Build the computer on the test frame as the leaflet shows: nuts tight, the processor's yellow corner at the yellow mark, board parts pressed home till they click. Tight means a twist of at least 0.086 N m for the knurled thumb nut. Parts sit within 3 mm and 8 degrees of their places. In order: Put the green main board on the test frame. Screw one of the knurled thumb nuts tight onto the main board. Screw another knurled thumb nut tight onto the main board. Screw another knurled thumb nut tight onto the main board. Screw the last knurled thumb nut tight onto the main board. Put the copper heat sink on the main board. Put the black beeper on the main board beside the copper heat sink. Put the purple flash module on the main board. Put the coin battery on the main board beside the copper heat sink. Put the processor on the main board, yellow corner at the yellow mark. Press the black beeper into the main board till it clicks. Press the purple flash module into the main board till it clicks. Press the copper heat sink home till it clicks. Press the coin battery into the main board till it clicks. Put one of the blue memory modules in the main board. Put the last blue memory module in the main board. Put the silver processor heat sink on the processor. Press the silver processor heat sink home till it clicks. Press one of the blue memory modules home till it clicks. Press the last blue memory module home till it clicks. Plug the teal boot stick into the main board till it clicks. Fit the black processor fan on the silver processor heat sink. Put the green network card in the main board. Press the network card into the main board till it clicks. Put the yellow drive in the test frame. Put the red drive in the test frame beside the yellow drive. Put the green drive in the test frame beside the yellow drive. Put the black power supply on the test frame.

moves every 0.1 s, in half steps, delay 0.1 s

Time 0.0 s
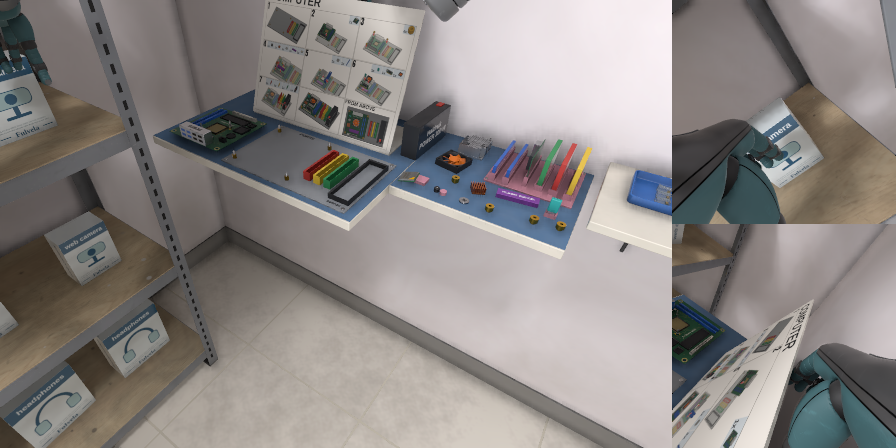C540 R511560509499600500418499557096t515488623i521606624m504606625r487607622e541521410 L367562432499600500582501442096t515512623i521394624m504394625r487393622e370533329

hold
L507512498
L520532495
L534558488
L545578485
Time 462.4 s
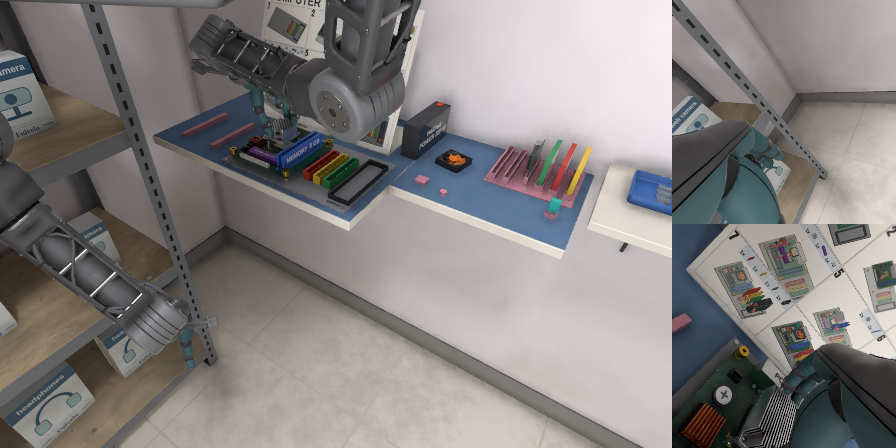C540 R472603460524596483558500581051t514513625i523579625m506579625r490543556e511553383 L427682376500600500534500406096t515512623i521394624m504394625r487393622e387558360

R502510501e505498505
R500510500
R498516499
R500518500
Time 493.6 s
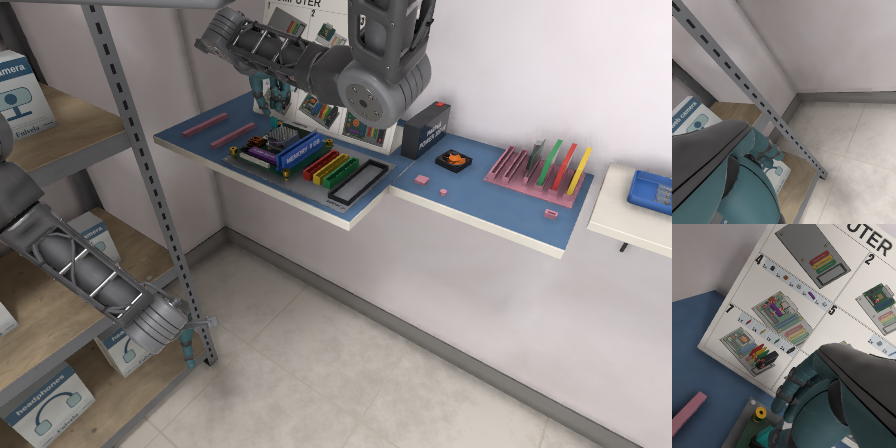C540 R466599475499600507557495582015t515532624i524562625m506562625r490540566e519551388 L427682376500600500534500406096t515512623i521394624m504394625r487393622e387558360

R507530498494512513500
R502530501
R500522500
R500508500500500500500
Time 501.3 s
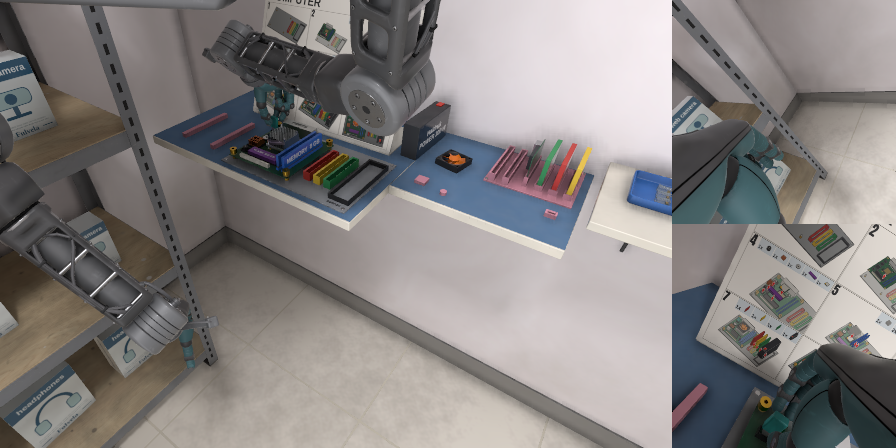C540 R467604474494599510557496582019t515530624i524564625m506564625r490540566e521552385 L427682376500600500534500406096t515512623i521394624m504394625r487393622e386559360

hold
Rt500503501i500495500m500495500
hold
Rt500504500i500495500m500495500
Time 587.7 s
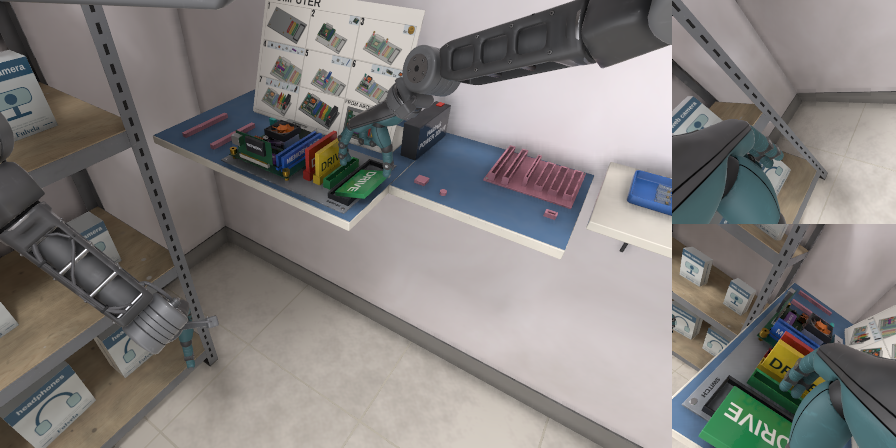C540 R518605424499600497418502557079t515500624i524593626m506594625r490541566e587513352 L427682376500600500534500406096t515512623i521394624m504394625r487393622e387558360

R503468497495532495500t500512500i500489500m500488500
R503462497492548492500t500511500i500489500m500488500
R503466497489560489500t500510500i500489500m500488500
R502476499487568488500t500510500i500488500m500488500
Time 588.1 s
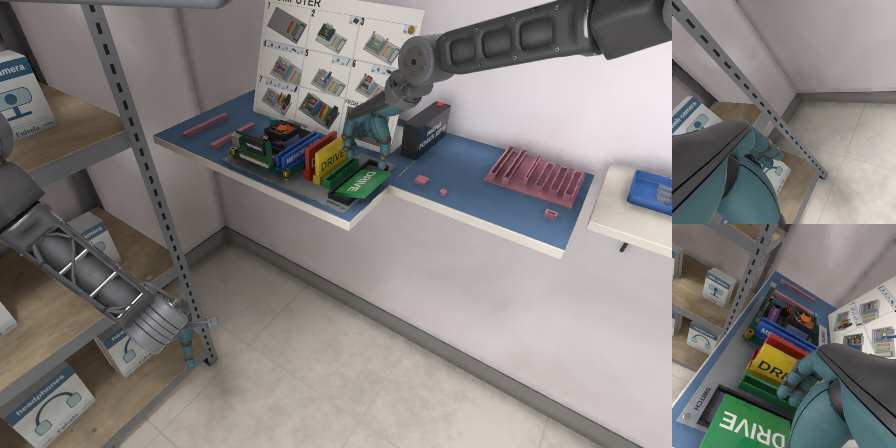C540 R518599423503600491435508576051t515513624i524580626m506579625r490541566e588512348 L427682376500600500534500406096t515512623i521394624m504394625r487393622e387558360

R505486497486574490500t500509500i500487500m500488500
R507494498483574493500t500510500i500494500m500495500
R507500498483574495500t500502500
R507502498482572497500t501513497i499492498m500493498r500500499
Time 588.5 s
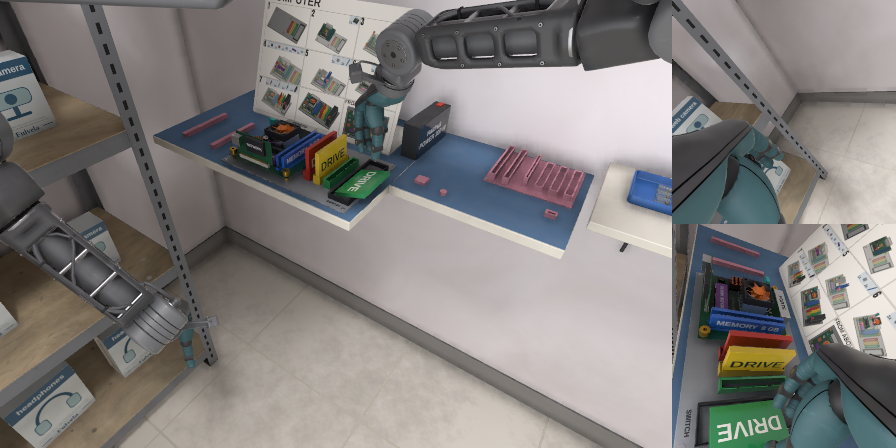C540 R519596422501598479482521596028t515525625i524567626m506567625r490541566e583520345 L427682376500600500534500406096t515512623i521394624m504394625r487393622e387558360

R507502496482572499500t500503500i500498500m500498500r500499500
R510502494481572501500t502517495i499491497m500492497r500500499
R510502494482572504500t500497501i501502501m500502501r500500501
R510502494484572506500
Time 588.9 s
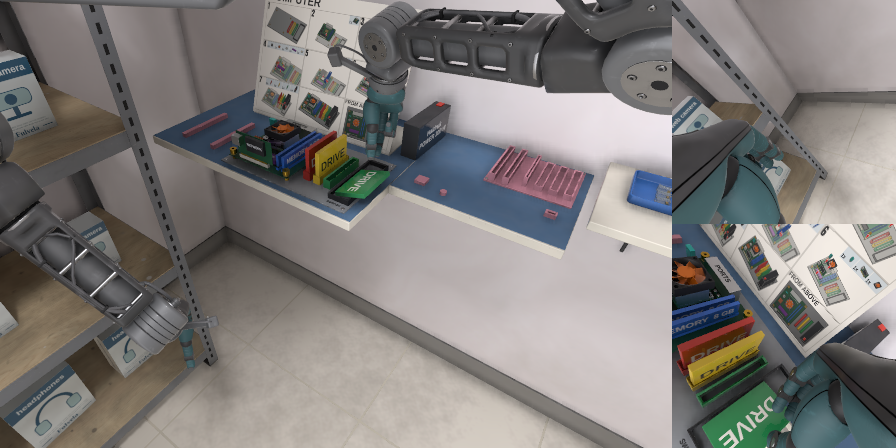C540 R521597421486594469531534589011t516536622i523561624m506562624r490540565e577529344 L427682376500600500534500406096t515512623i521394624m504394625r487393622e387558360

R510500492485572509500
R510500492485572510500i500502500
R509502490486572513500
R509502490488572513500e479516478
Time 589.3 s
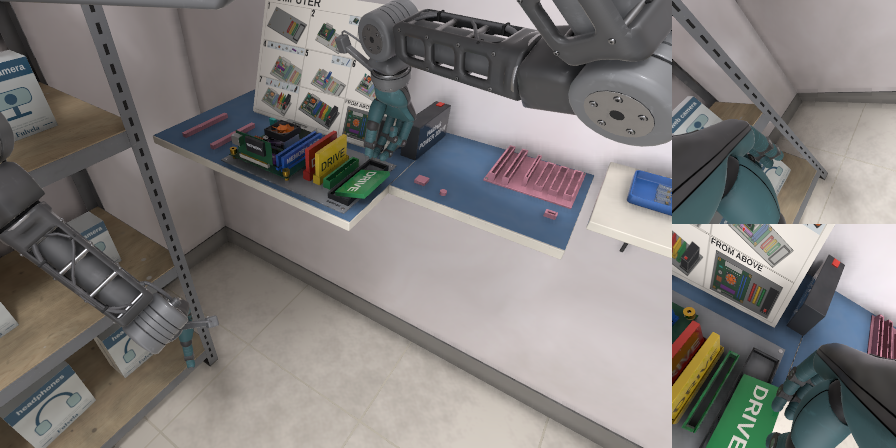C540 R522596419464589472568546558022t515528624i524565626m506565625r490541566e572534341 L427682376500600500534500406096t515512623i521394624m504394625r487393622e387558360

R511502489492572514500e480512472
R511502489493572517500e478512465
R507502487495572517500
R507504487497572518500
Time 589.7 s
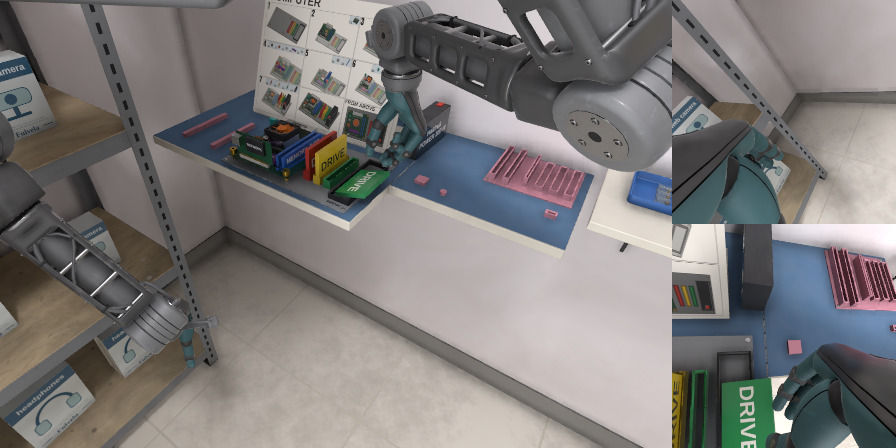C540 R523597418443582491581557514022t515528624i524565625m506565625r490541566e567537333 L427682376500600500534500406096t515512623i521394624m504394625r487393622e387558360

R508508486499572518500
R506516485502570517500
R504528486505564514500
R503536488505554512500
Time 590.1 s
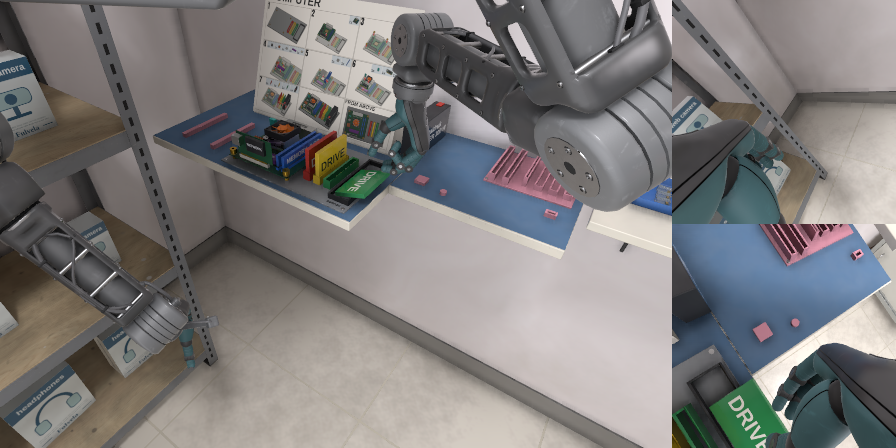C540 R524599416437574523570567475022t515528624i524565625m506565625r490541566e557540321 L427682376500600500534500406096t515512623i521394624m504394625r487393622e387558360

R502530492504540509500
R502520494503526505500
R501510498
hold
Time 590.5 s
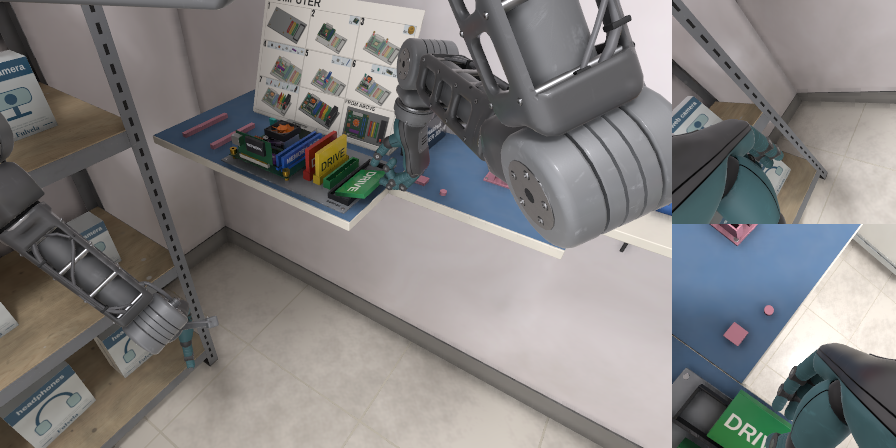C540 R525604415441570541557572460022t515528624i524565625m506565625r490541566e550541316 L427682376500600500534500406096t515512623i521394624m504394625r487393622e387558360

hold
R500500500500500500500
R500504500
R499518502e503500505
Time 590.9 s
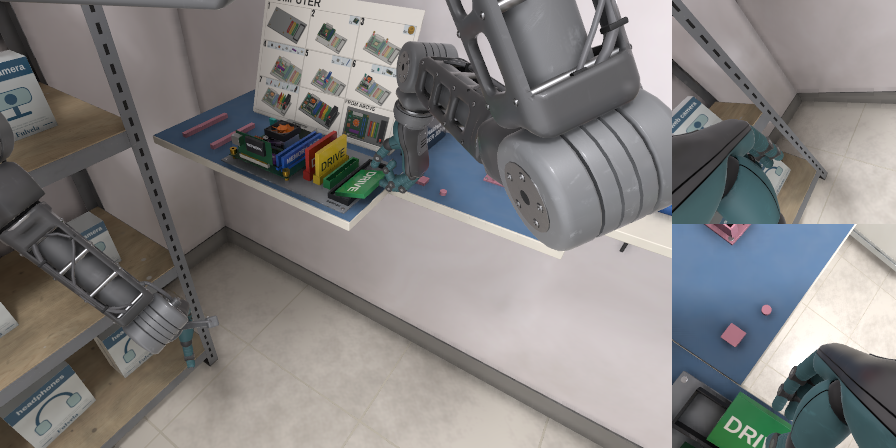C540 R525604415441570541557572460022t515528624i524565625m506565625r490541566e550541316 L427682376500600500534500406096t515512623i521394624m504394625r487393622e387558360

R499532504
R497536505500498500500
R492528506
R488516507
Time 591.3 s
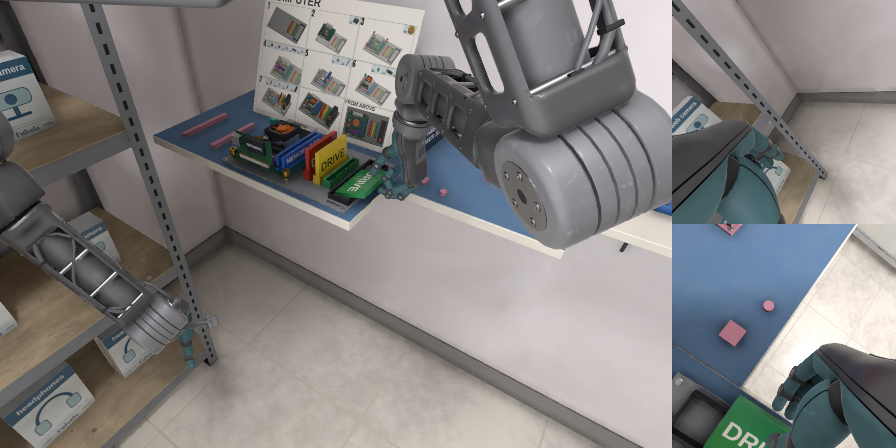C540 R524610416441570540557572460022t515528624i524565625m506565625r490541566e549542318 L427682376500600500534500406096t515512623i521394624m504394625r487393622e387558360

R487504509
R489490510
R492480506
R490476506
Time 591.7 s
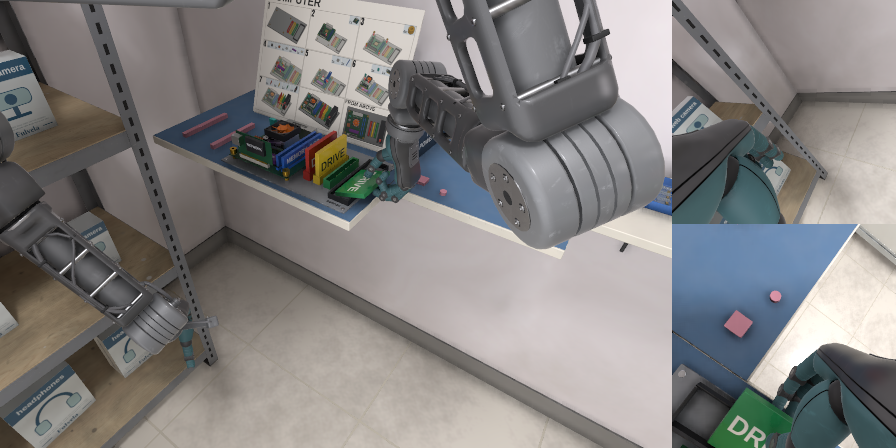C540 R522610418441570540557572460022t515528624i524565625m506565625r490541566e548544319 L427682376500600500534500406096t515512623i521394624m504394625r487393622e387558360

R490476508
R487476509
R487478509
R490486506
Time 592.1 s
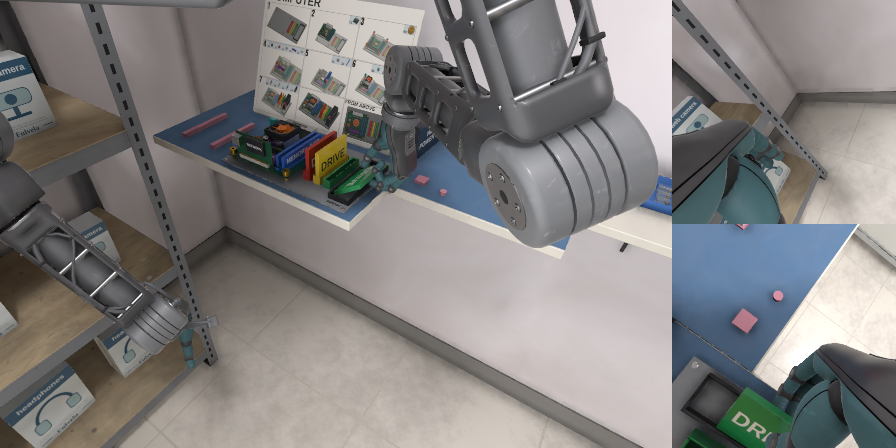C540 R520605419441570540557572460022t515528624i524565625m506566625r490541566e548545321 L427682376500600500534500406096t515512623i521394624m504394625r487393622e387558360

hold
hold
hold
Rt500505499i500498499m500497499r500500499
R502502499t502521493i499490497m500490496r500500498
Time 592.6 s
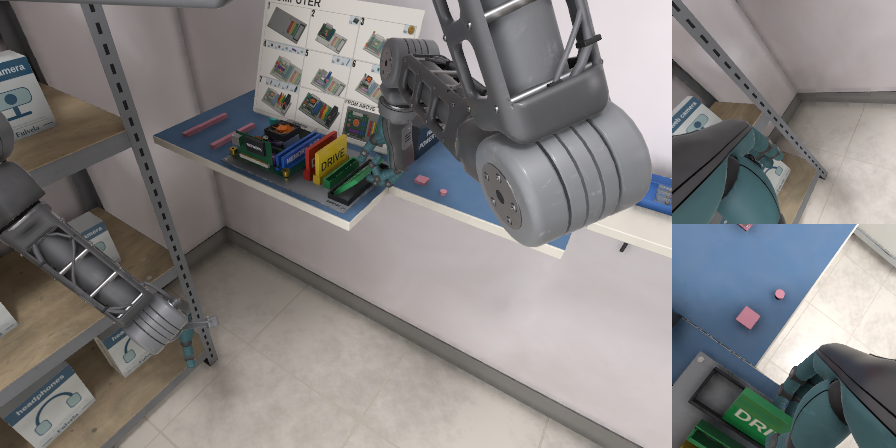C540 R519604420441570540557572460022t515528624i524565625m506565625r490541566e548545321 L427682376500600500534500406096t515512623i521394624m504394625r487393622e387558360

Rt504537483i497481493m499482491r500500497
R502502499t506542475i497477491m499479489r500500497
Rt504531482i497482492m499483491r500500497
Rt503524488i497485494m501486494r500500497
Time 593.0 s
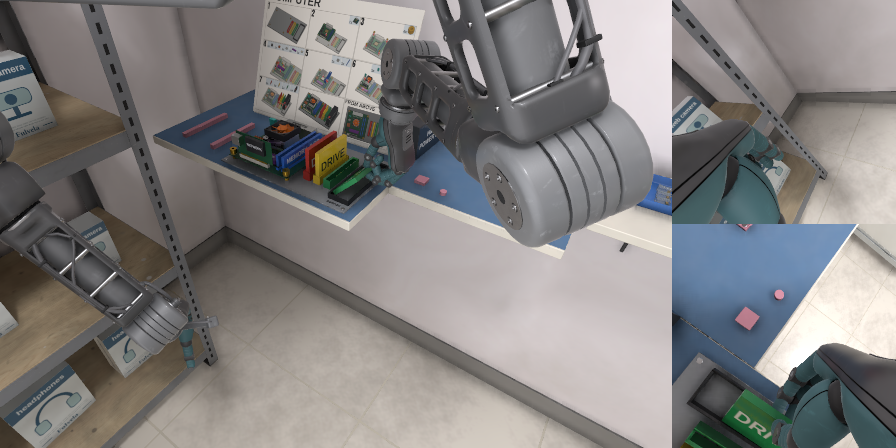C540 R519604420441570540557572460003t516541621i525559624m502559623r490541563e548545321 L427682376500600500534500406096t515512623i521394624m504394625r487393622e387558360

Rt501518492i496490496m503491496r500500497
Rt500509497i499493498m500495499r500500497
Rt499503499i500497499m500498499r500501497
Rt498499500i500498499m500499500r500501497
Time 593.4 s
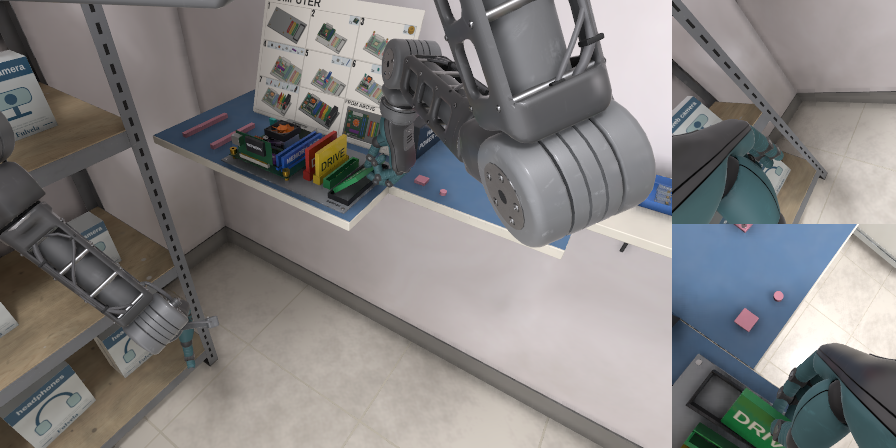C540 R520604419441570540557572460005t517540621i523560624m506560624r490541559e548545321 L427682376500600500534500406096t515512623i521394624m504394625r487393622e387558360

Rt499503499i500496499m500498499
R498504499t502520491i498488496m499490495r500501500
R502506499t505537478i497480491m499481490
Rt506541472i496477489m499479488r500501500
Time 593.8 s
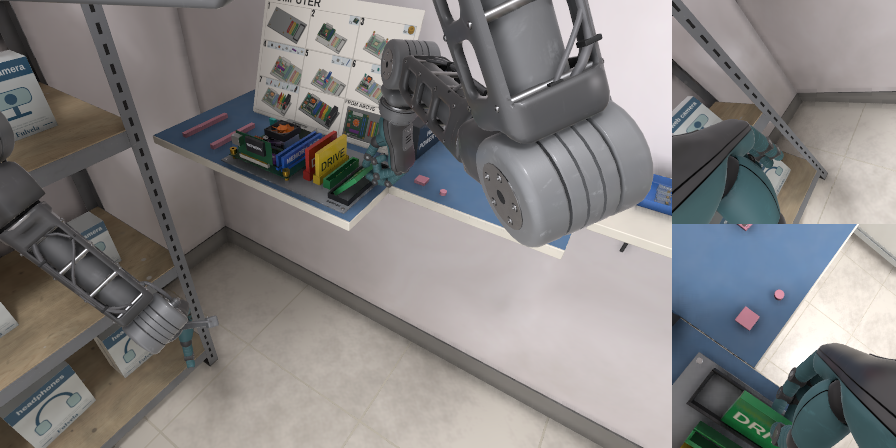C540 R519605419441570540557572460004t516540621i523559624m506559623r490542557e548545320 L427682376500600500534500406096t515512623i521394624m504394625r487393622e387558360

R502500501t507541472i496476488m500477487r500501499
Ri495475488m501477487
Rr500500499
R500494500r500500499
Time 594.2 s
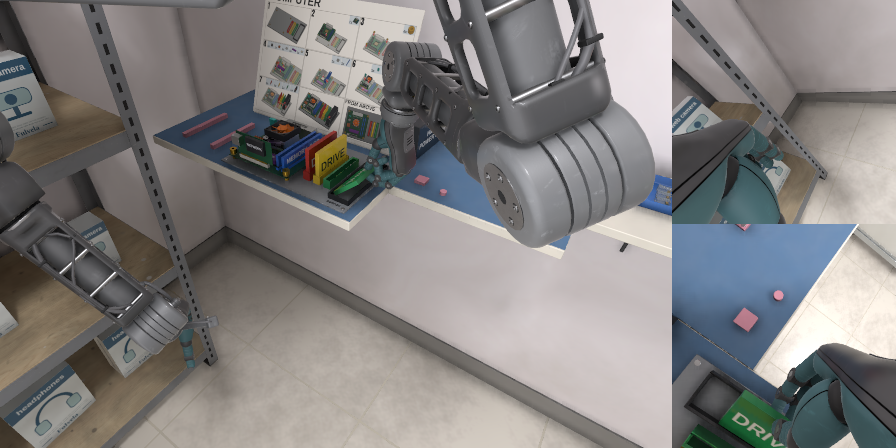C540 R520605419441570540557572460003t516541621i524559624m506559624r490543557e548544320 L427682376500600500534500406096t515512623i521394624m504394625r487393622e387558360

R498488499
R498490499
R500496500
hold
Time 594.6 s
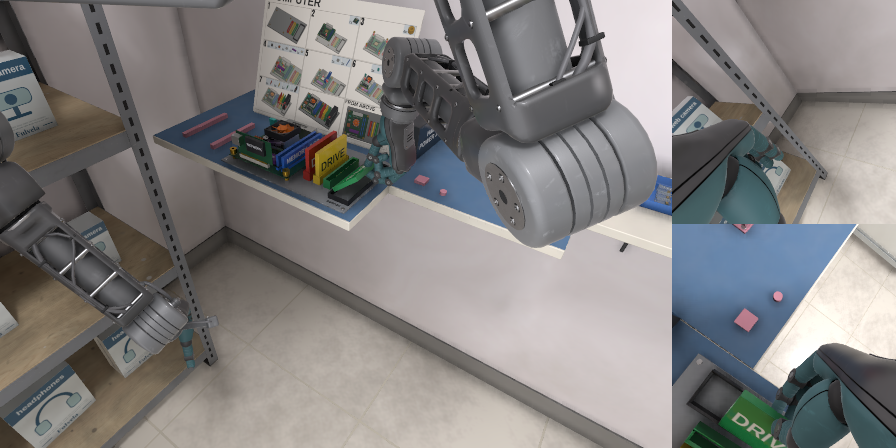C540 R520603419441570540557572460003t516541621i523559624m506559624r490543556e548544320 L427682376500600500534500406096t515512623i521394624m504394625r487393622e387558360

hold
R500506500t503523489i498486495m499488495
R500512500t500499500i500499500m500499500
Rt500498500i500502500m500502500
R498504501t500498500i500502500m501502500
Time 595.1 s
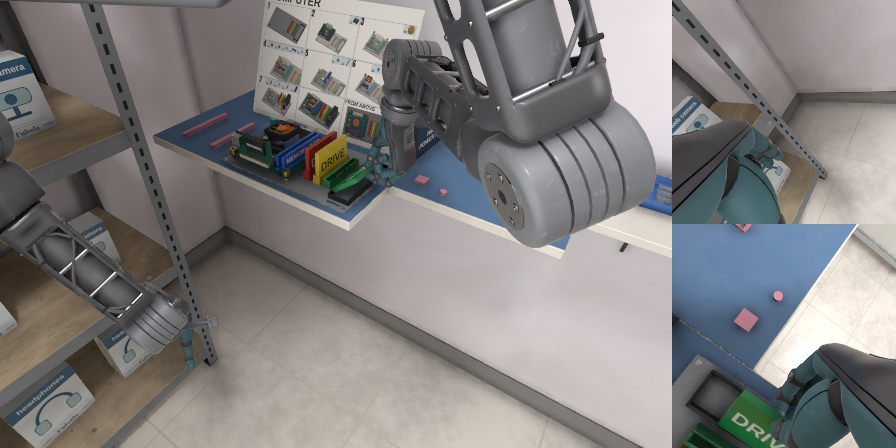C540 R520605419441570540557572460005t516539622i524560625m506560624r490543556e548544320 L427682376500600500534500406096t515512623i521394624m504394625r487393622e387558360

hold
R498500501
R499498502m500500499
Ri499500499
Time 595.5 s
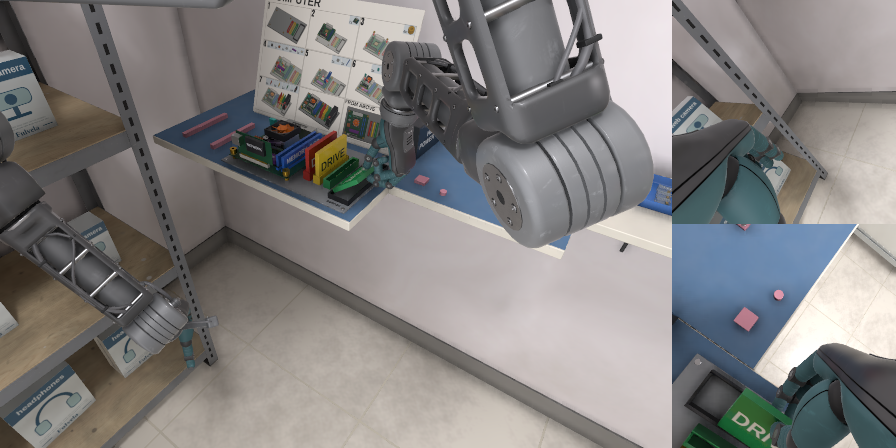C540 R520605419441570540557572460009t516538622i524562625m506562624r490543556e548545320 L427682376500600500534500406096t515512623i521394624m504394625r487393622e387558360

hold
hold
R496504501t499497502m500500501r500497510
R493506502t501508498i500494499m500495499r500497508
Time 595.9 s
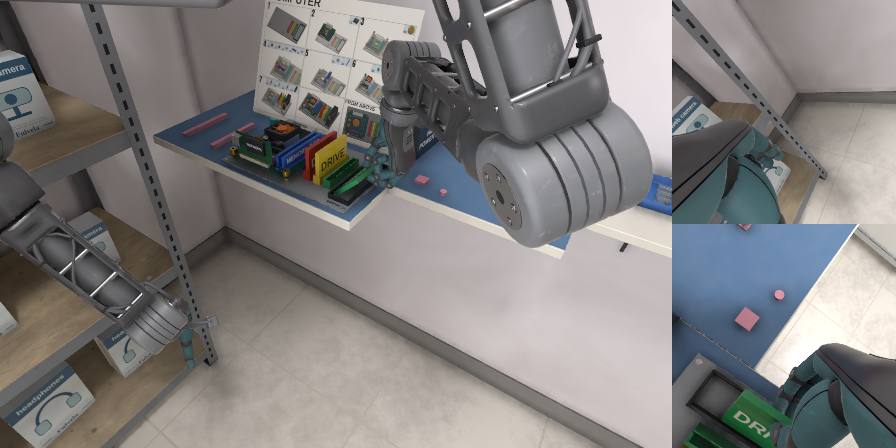C540 R519605420441570540557572460009t516538622i523562624m506562624r490542558e548545321 L427682376500600500534500406096t515512623i521394624m504394625r487393622e387558360

R495504503t502521492i499488497m499489496r500499504
R499502502t503522490i499489496r500500497e505500503
R502502501t504530483i497484493m499486492r500500497e508498502
R502504499r500500497
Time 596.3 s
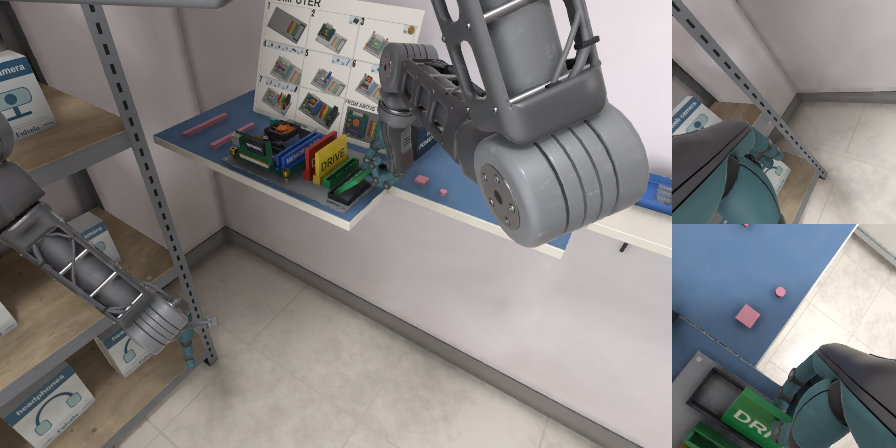C540 R519606420441570540557572460004t516541622i523560624m506560624r490540561e548545321 L427682376500600500534500406096t515512623i521394624m504394625r487393622e387558360

Rt504530484i497482493m499483492r500501497
hold
Rr500501498
Rr500501498
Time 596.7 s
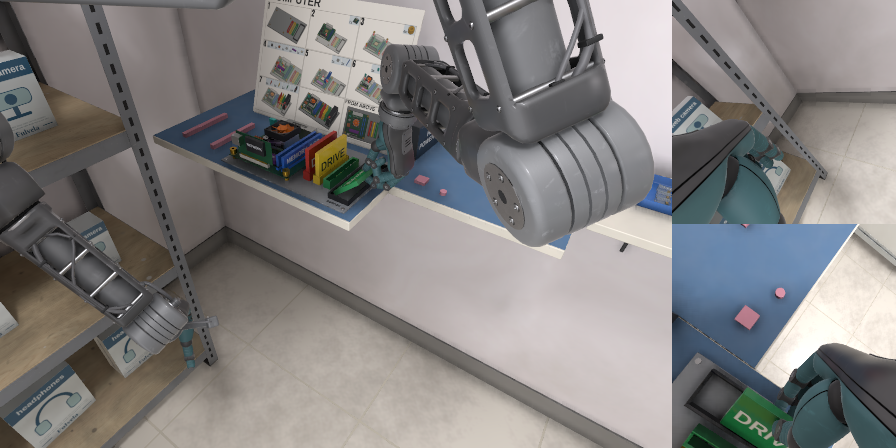C540 R519606420441570541557572461003t515541622i522559624m504559624r490541558e548545321 L427682376500600500534500406096t515512623i521394624m504394625r487393622e387558360

R498490499
R498480499
R499472502
R501472502
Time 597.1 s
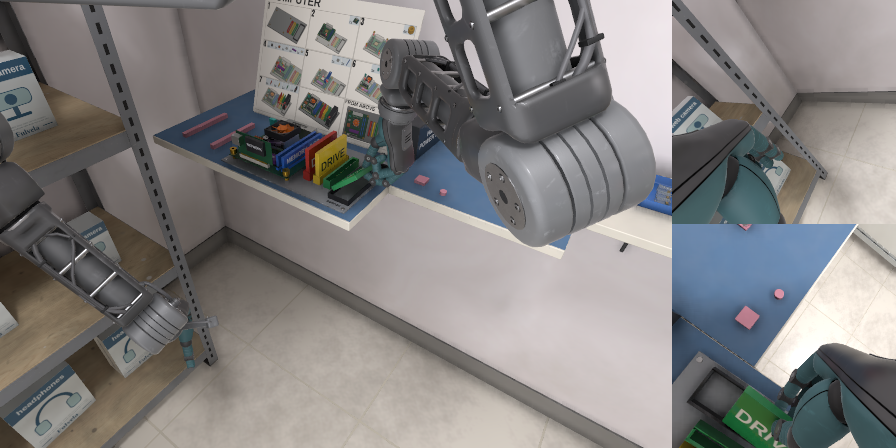C540 R519603420441570540557572460003t516541622i522560625m504558624r490542556e549545321 L427682376500600500534500406096t515512623i521394624m504394625r487393622e387558360

R502480501t504530483i499481491m502485492r500501500
hold
R500498500
hold
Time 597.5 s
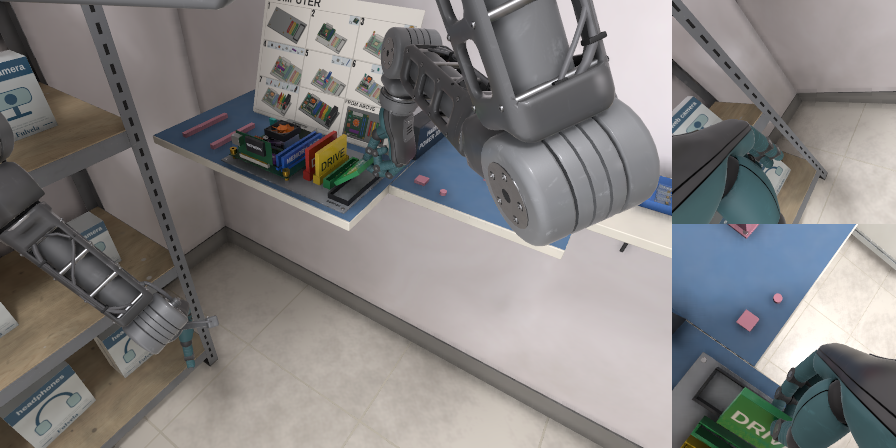C540 R519600420441570540557572460003t516541622i525558624m509559624r490543556e549544321 L427682376500600500534500406096t515512623i521394624m504394625r487393622e387558360

Ri495484493
R501494502498492499500
R503488505499484498500
R503484511496468493500
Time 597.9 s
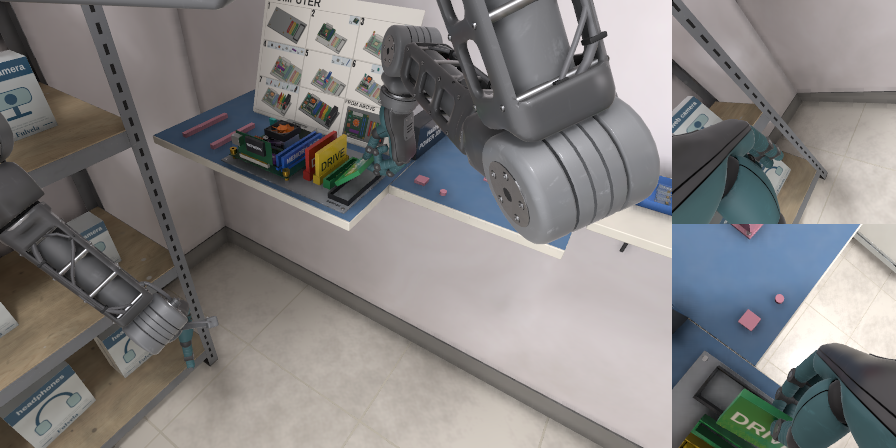C540 R519599420439570537560571463003t516541622i524559624m510559624r490543556e551544323 L427682376500600500534500406096t515512623i521394624m504394625r487393622e387558360

R502486515495454488500
R503486519494440484500
R501486519494432482500
R497484520497428481500
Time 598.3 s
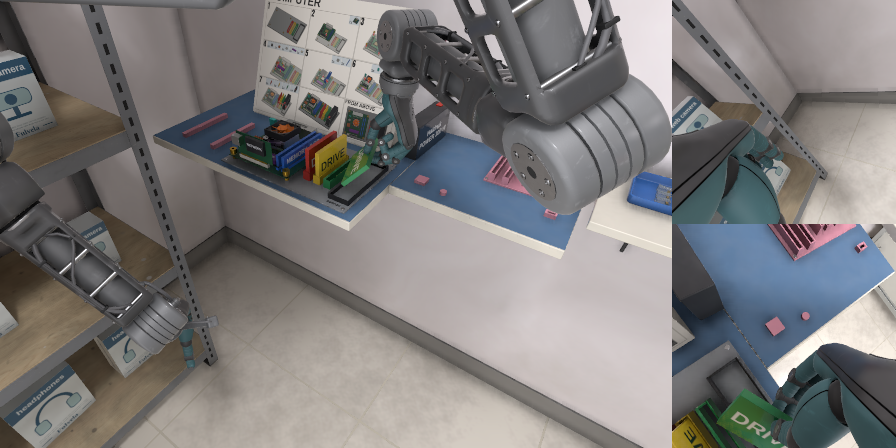C540 R520597422438578509577562488003t516541622i524559624m510559624r490543556e559543335 L427682376500600500534500406096t515512623i521394624m504394625r487393622e387558360

R495486519501428482500e539484564
R493488519503430482500e535482555
R494490515505430481500e529482547
R490490514507430481500e525482540
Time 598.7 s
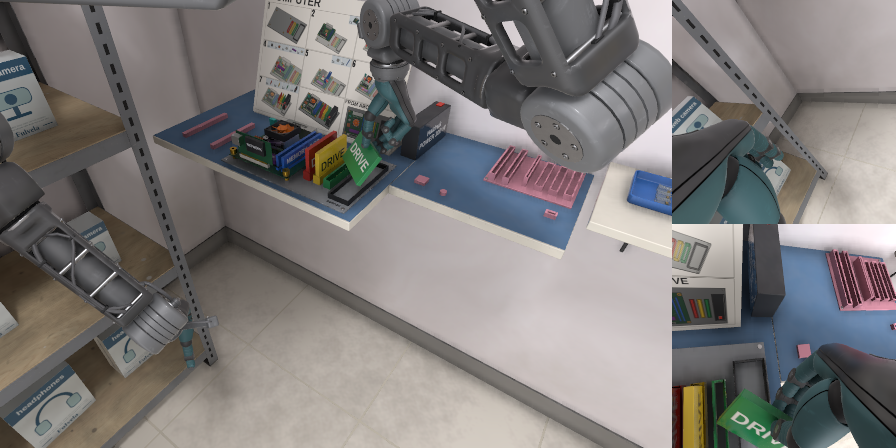C540 R519594425453586481581550531003t516541622i524559624m510559624r490543556e567540346 L427682376500600500534500406096t515512623i521394624m504394625r487393622e387558360

R489490511508428484500t504530483i497483493m495483491
R487492509512428485500
R488494505514430487500
R489494501515430490500i497481492m503485492
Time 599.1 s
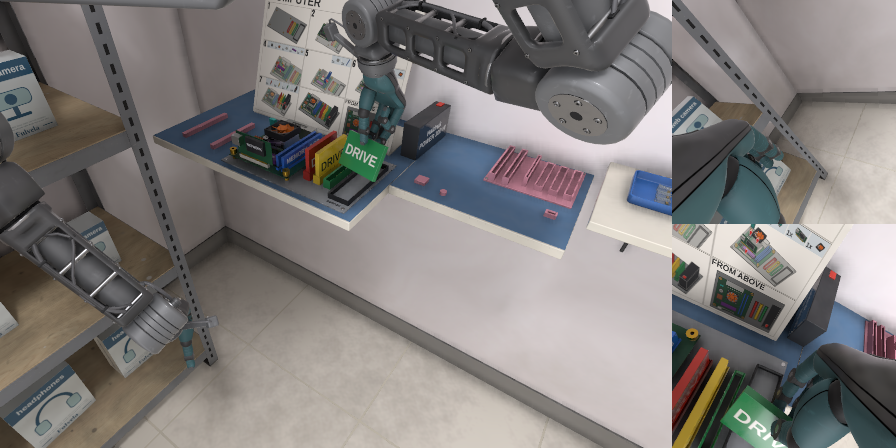C540 R517593426477593470559538571003t517541622i524560625m501557623r490543556e572535351 L427682376500600500534500406096t515512623i521394624m504394625r487393622e387558360

R491494502517428490500
R492496500519428492500
R490498499518430494500
R487498501519430497500
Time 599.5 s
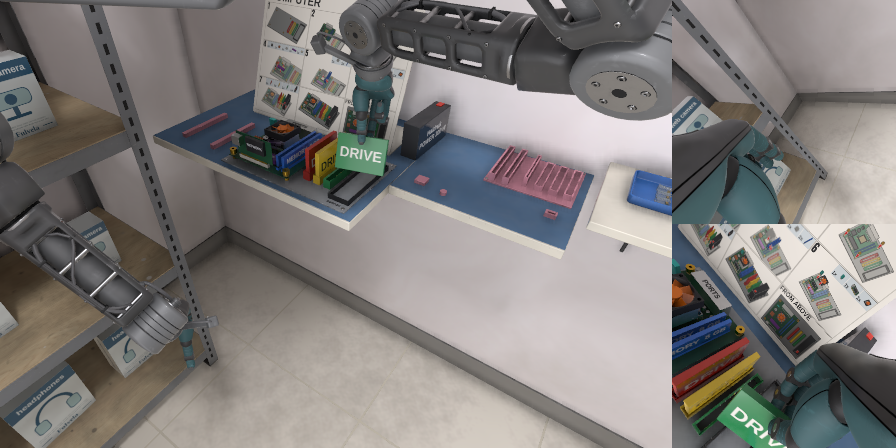C540 R516593427498597476517524596003t519540622i526559625m508558624r490543556e578528350 L427682376500600500534500406096t515512623i521394624m504394625r487393622e387558360

R484498504521428499500
R480500507520428503500
R477502510519430505500
R476502512519430507500
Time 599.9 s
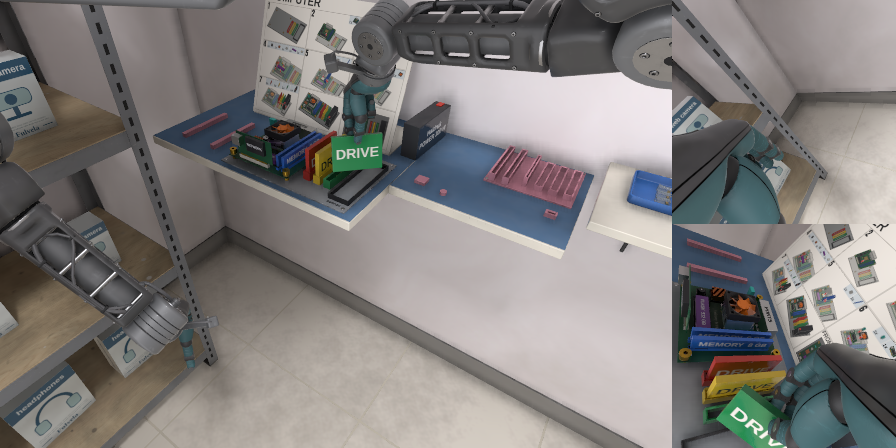C540 R513593429506599491467510594003t519540622i526559625m508558624r490543556e584520350 L427682376500600500534500406096t515512623i521394624m504394625r487393622e387558360

R478504513518430509500
R479504515516436510500
R482506514511444511500t500530483m497486492
R487508511508460508500
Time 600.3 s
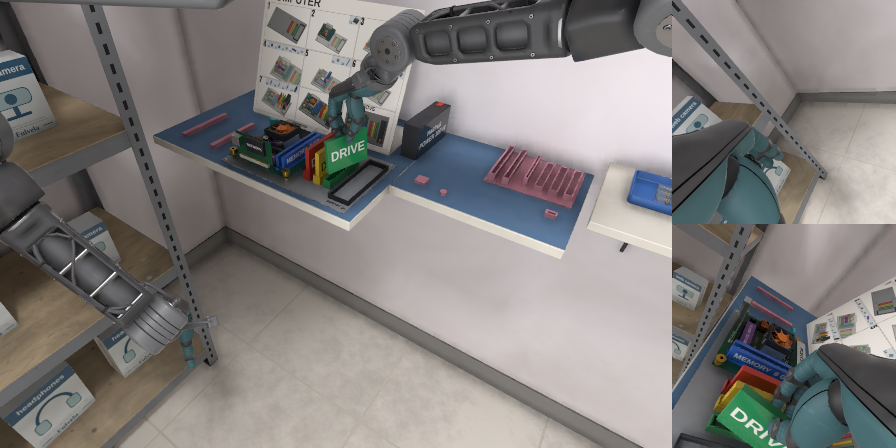C540 R508594432500600504428497569003t519540622i526559625m508558624r490543556e586515355 L427682376500600500534500406096t515512623i521394624m504394625r487393622e387558360

R494508509505476505500
R495504505501488502500
R498502501
hold
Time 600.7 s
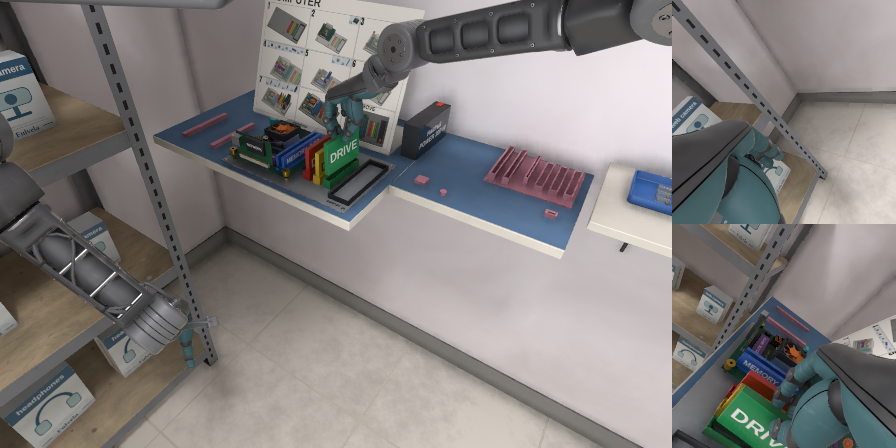C540 R507595433497600507420494560003t518540622i526559625m506558624r490543556e587514357 L427682376500600500534500406096t515512623i521394624m504394625r487393622e387558360

hold
R500500500501492502500
R502502501503484505500t501530484i494481491
R504502501503488503500
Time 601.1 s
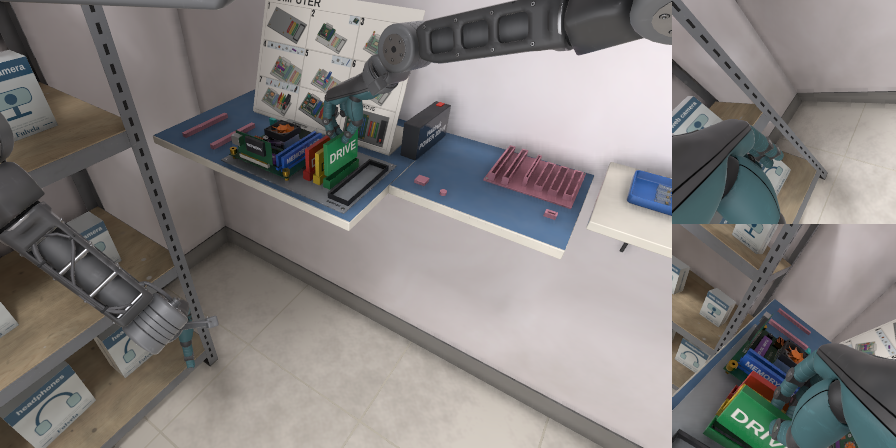C540 R507595433495600507417492556003t518541622i524559625m506558624r490543556e587514358 L427682376500600500534500406096t515512623i521394624m504394625r487393622e387558360

hold
hold
R498498499496486501500
R498498499493476502500
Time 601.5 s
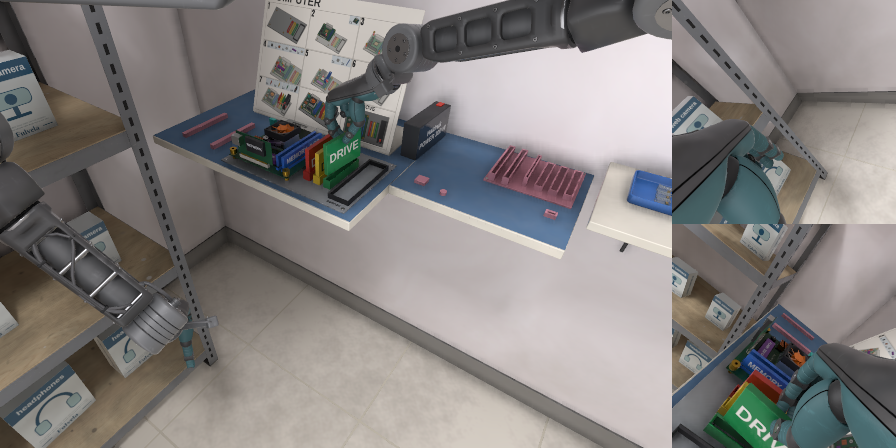C540 R507596432495600507415492551003t517541622i520560625m505557623r490543556e587513359 L427682376500600500534500406096t515512623i521394624m504394625r487393622e387558360

R499498502495482503500
Rt501529484i500479490m500487493
R501500498498498501500
hold
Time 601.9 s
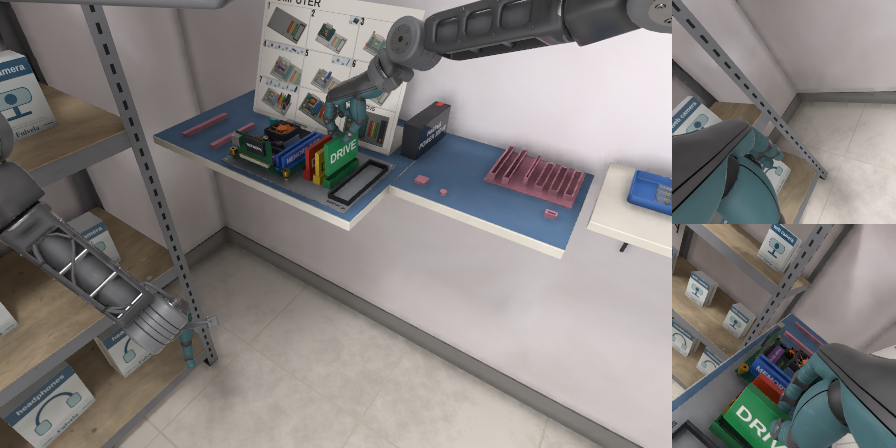C540 R507595432493600503411492544003t517541622i517559624m506557623r490543556e587513361 L427682376500600500534500406096t515512623i521394624m504394625r487393622e387558360

R500500500500500500500t500529484m500488494
hold
hold
R500504500500488500500
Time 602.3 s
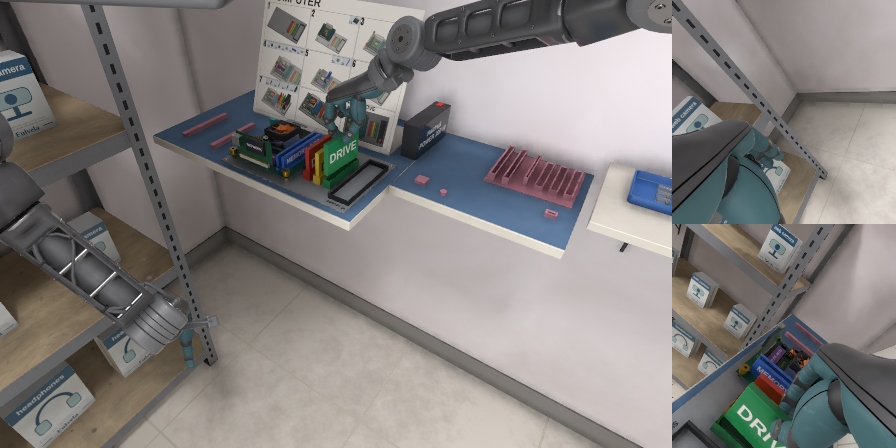C540 R506595432492600503411492544003t516541622i517559624m506557623r490543556e587513361 L427682376500600500534500406096t515512623i521394624m504394625r487393622e387558360

R500508500498480499500t499529484e495502519
R498510499498484499500
R499510502
R500510500
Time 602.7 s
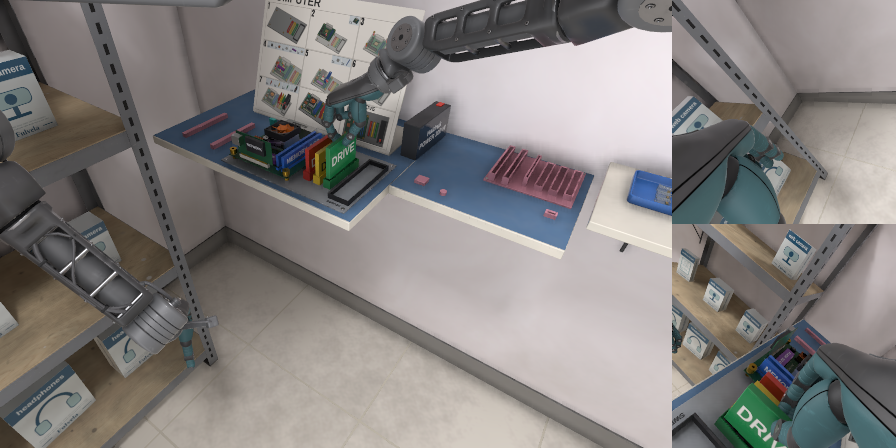C540 R506597432492600502407492535003t516541622i517559624m506557623r490543556e586513364 L427682376500600500534500406096t515512623i521394624m504394625r487393622e387558360

R500508500
R500506500
Rt498529484i502479490m499488494
hold
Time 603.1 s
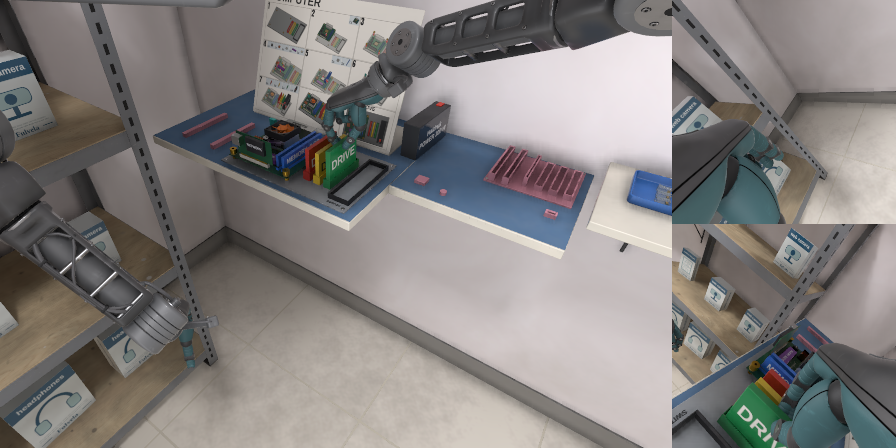C540 R506599432493600502407492535003t516541622i517559624m506557623r490543556e586514364 L427682376500600500534500406096t515512623i521394624m504394625r487393622e387558360

hold
R500502500
R500506500t498529484i503478489
R498516499
R498524499
